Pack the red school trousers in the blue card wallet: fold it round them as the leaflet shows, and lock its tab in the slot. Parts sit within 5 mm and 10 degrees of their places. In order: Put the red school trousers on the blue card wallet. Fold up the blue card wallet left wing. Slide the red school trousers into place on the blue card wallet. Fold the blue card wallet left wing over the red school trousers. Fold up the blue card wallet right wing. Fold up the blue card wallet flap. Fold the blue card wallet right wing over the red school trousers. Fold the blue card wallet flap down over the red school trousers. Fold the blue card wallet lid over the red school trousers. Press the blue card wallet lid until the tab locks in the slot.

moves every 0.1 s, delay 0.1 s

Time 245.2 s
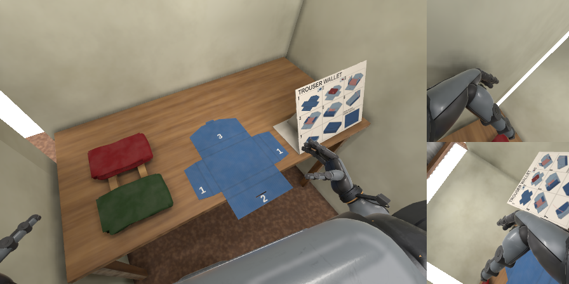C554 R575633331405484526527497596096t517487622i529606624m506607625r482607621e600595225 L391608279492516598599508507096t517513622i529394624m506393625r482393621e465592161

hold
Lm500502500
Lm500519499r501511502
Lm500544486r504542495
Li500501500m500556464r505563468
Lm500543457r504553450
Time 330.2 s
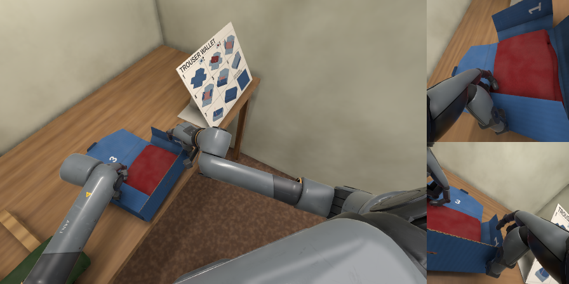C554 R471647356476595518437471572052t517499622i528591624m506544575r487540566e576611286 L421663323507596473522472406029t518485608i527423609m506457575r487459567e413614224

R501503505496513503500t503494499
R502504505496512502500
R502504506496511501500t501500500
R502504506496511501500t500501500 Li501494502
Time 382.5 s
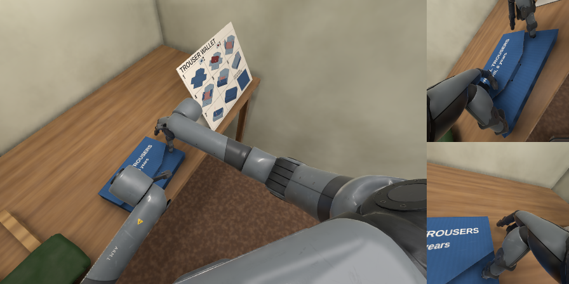C554 R452659370477594474446510584067t517490622i529603624m506544575r487540566e544606303 L441657313501598483564486424029t517485608i527422608m506456575r487459567e424618219

Rt500503501 L500504500i500500501
R498504501t501503501 L499505500
L499504500
Rt502504501 L500503500
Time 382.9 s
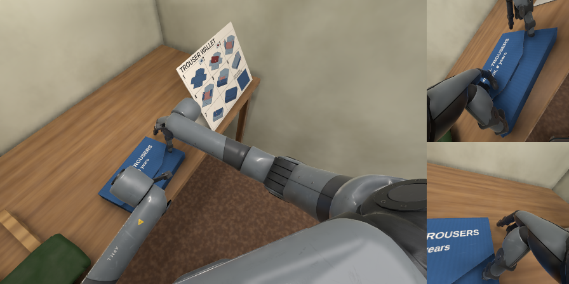C554 R452659370477594474446510584069t516488621i529603624m506544575r487540566e543605303 L441658313501598483564486424029t517485608i527423609m506456575r487459567e424618218

L500502500
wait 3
Rt502503500
hold
Rt502503501 L500502501
Rt502504501
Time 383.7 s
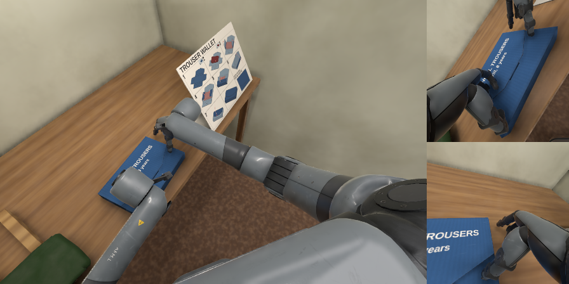C554 R452659370477594475446510584069t517488621i529603624m506544575r487540566e543605303 L441659313501599483564486424029t517485608i527423609m506456575r487459567e424618218

hold
Li500499501
hold
hold
Li500499501
hold
Rt501504501 Li500498501
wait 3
Li500498502
hold
hold
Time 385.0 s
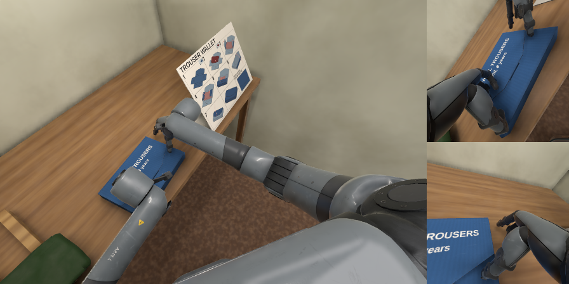C554 R452659370477594475446509584068t518489622i529603624m506544575r487540566e543605303 L441659313501599483564486424029t517485608i527423609m506456575r487459567e424618219

Li500498501
R500504500
hold
Rt500504501
Li500498500
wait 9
Rt499503500
hold
hold
Rt499504501
hold
hold
hold
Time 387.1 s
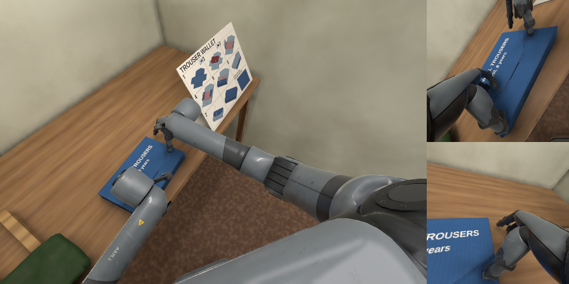C554 R452659370477594475446510584068t517489621i529603624m506544575r487540566e543605303 L441659313501598483564486424029t517485608i527422609m506456575r487459567e424618219

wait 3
R501495499502499501500 L499492501501500500500t500505505i500493506
R503486497504498502500 L499483502503500501500t500509512i501485514
R506475495507497503500t500499500 L497474504505500502500t500514515i501487515e494498501
R508468492509495504500t500495500 L497468504508500503500t500517511i501488509e492497501
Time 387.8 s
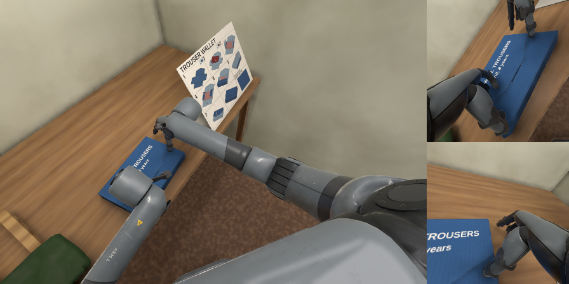C554 R452657369477594476445507583065t517492622i529603624m506544575r487540566e546606301 L441655313501599485564488424038t517489613i527415616m506456575r487459567e424618218

R511463490511493504500 L496464505510500504500t500517503i501488502e493497500
R512462488511492504500 L495463506511500504500t501513499i501490499e494498500
R512464489511492504500 L494465507511500504500i501493499e494498501
R510468491510492504500 L495468507510500503500t500504499e494498502
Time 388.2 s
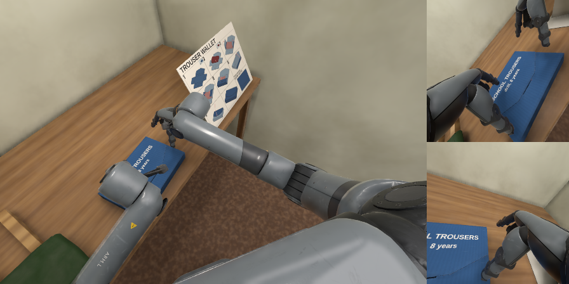C554 R457640365472596490437489577070t516487622i529603624m506544575r487540566e559608298 L438638317495600501564504423068t517511623i529396624m506456575r487459567e420617218

R507476493508494503500 L497476505507500503500
R505485495505496502500 L498485503505500502500
R502493497 L499493501
hold
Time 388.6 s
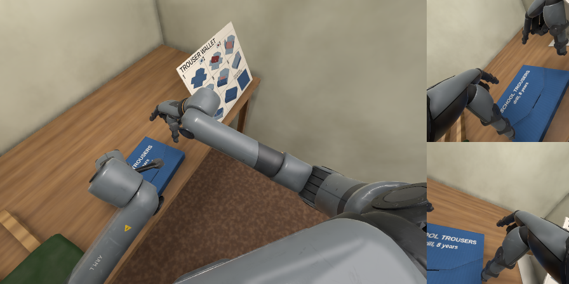C554 R459631363469595498432479570070t516487622i529603624m506544575r487540566e564608297 L437630319492599510564513424071t517513622i529395624m506456575r487459567e419616219

hold
hold
hold
hold
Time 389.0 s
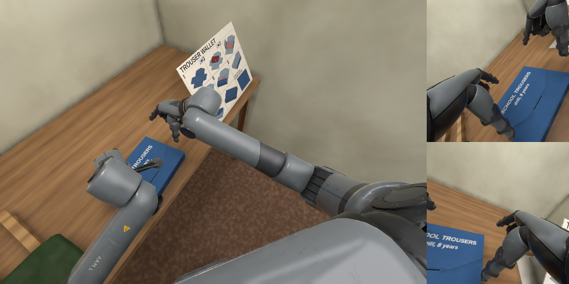C554 R460630362469595498431479570070t516487622i529603624m506544575r487540566e564608297 L437629319492599511564513424071t517513622i529395624m506456575r487459567e419616219

hold
hold
hold
hold
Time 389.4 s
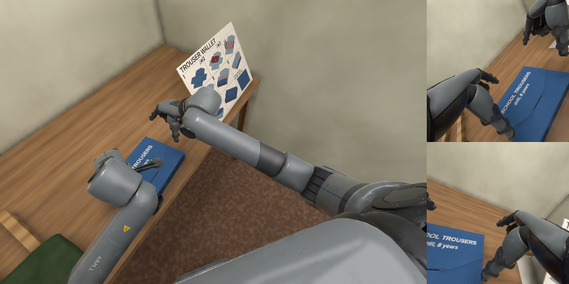C554 R460630362469595498431479570070t516487622i529603624m506544575r487540566e564608297 L437629319492599510564513424071t517513622i529395624m506456575r487459567e419616219

hold
hold
hold
hold
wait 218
done
